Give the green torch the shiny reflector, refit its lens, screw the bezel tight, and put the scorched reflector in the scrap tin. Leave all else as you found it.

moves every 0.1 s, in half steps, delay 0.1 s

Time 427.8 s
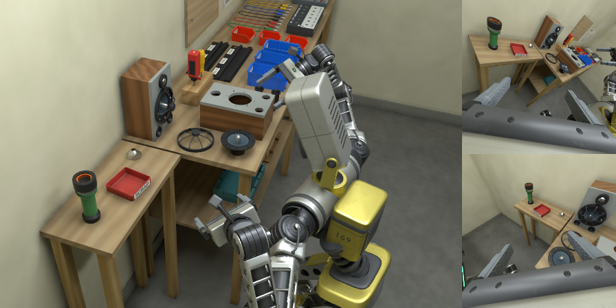C538 R531701581420553472456481588110e603727632 L495709458470544584585472545110e529752395

hold
R500498500 L500498500
R500490500e500490500 L500490500e500490500
R500480500e500478500 L500480500e500480500
R500470500e500470500 L500470500e503470500
R500462500e500462500 L500462500e500462500
R500454500e497454500 L500454500e497454500
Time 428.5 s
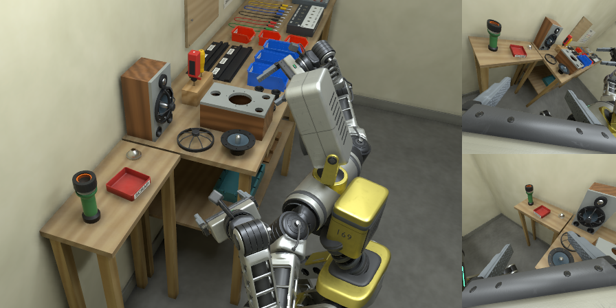C538 R531695581420553472456481588110e603721632 L495703458470544584585473545110e529746395

R500446500e496450498 L500446500e493448501
R500448500e496452498 L500448500e494450500
R500458500e500458500 L500458500e497458500
R500462500e501462501 L500462500e500462500
R500460500e501460501 L500460500e503460500
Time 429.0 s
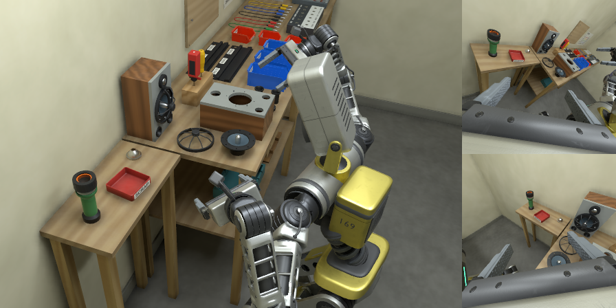C538 R531683581420553472456481588110e602711632 L495692458470544584585473545110e527736395

R500458500e500458500 L500456500e503456500
R500456500e500456500 L500456500e500456500
R500456500e500456500 L500456500e500456500
R500456500e500456500 L500456500e500456500
R500456500e500456500 L500456500e500456500
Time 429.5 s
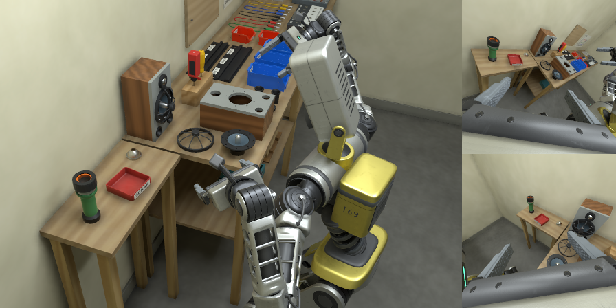C538 R531672581420553472456481588110e602699632 L495680458470544584585473545110e527724395

R500456500e500456500 L500456500e500456500
R500456500e500456500 L500456500e500456500
R500458500e503458500 L500458500e500458500
R500460500e500460500 L500460500e500460500
R500462500e500460500 L500460500e501460499
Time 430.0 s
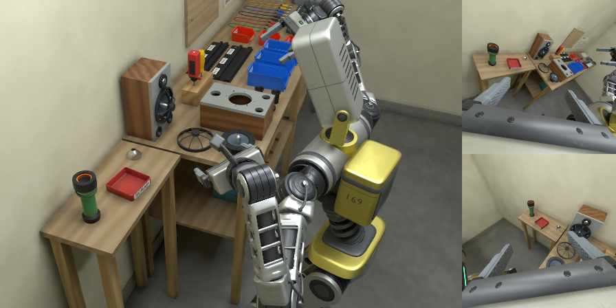C538 R531659581420553472456481588110e603685632 L495667458470544584585473545110e527710395

R500460500e500460500 L500460500e500460500
R500460500e500460500 L500460500e500462500
R500460500e500460500 L500462500e501460499
R500464500e500464500 L500464500e503464500
R500466500e503464500 L500464500e503464500
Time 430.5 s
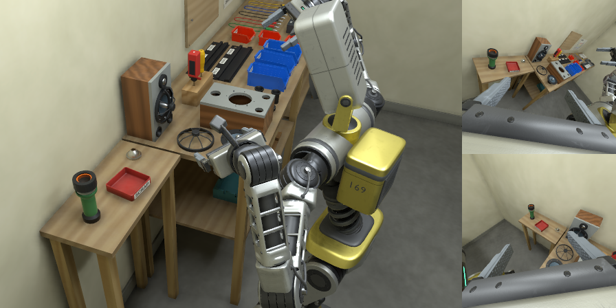C538 R531649581420553472456481588110e603676632 L495657458470544584585473545110e528701395

R500470500e506466500 L500470500e506468500
R500478500e507474502 L500480500e508478500
R500490500 L500490500e506488500
hold
hold
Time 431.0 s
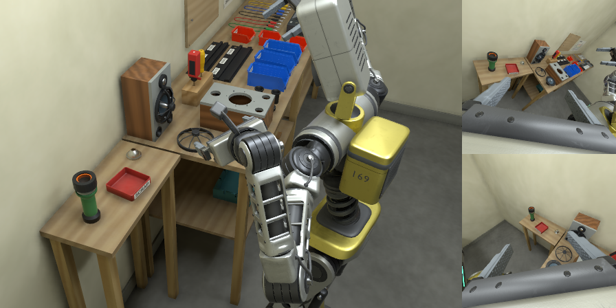C538 R531642581420553472456481588110e604669632 L495651458470544584585473545110e529694395

L500498500
hold
R500498500
B500500503
B500500512
B500500524
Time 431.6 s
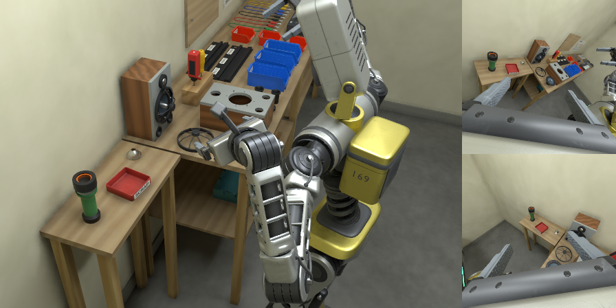C538 R530642581420553471456481588110e603669632 L495651458470544584585473545110e529694395

B500500535
R499500499 B500500545
L501500499 B500500555
B500500563
B500500570
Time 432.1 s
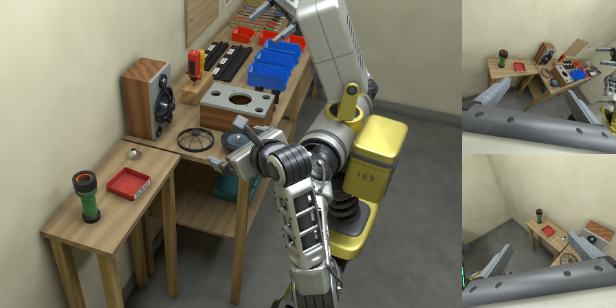C538 R520642573425553460444481581110e585669634 L503651446458544579578472557110e546694389

B500500574
R499498499 B500500577
B500500578
L501498499 B500500578
B500500575
